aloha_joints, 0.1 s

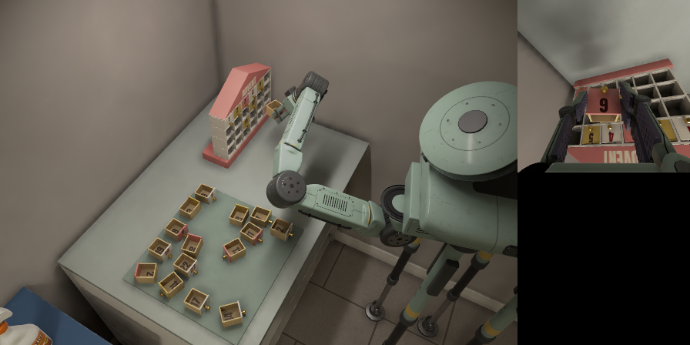R joints -16 109 67 105 -87 -89 -60, 657 -361 209, 45 -31 -84, 56 83 -1, 49. Torso joints 556. Base. Camera 431 787 1255, 18 -62 -76, -97 -26 -1
[-0.271, 1.910, 1.177, 1.836, -1.513, -1.552, -1.042, 0.41, 0.556, 0.000, 0.000, 0.000]

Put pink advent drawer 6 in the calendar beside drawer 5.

[-0.064, 1.933, 1.234, 1.672, -1.427, -1.642, -1.174, 0.33, 0.555, 0.000, 0.000, 0.000]
